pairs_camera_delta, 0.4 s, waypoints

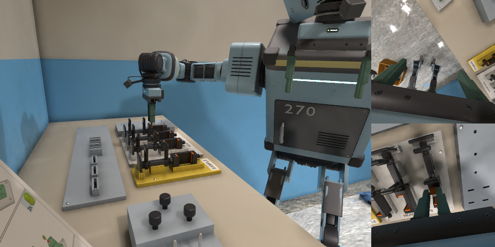R -131 -18 892, -3 96 26, -35 -25 90, 15. L 270 -68 462, -2 96 27, -87 -15 47, 110. Base. Camera 300, 2 -96 -27

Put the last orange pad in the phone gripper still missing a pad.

R: position x=+0 y=+10 z=+3 rotation rx=+0.3 ry=-0.5 rz=-0.3 grip=-15 | L: position x=+0 y=+0 z=+0 | base forward=+0 left=+0 turn_left=+0.0
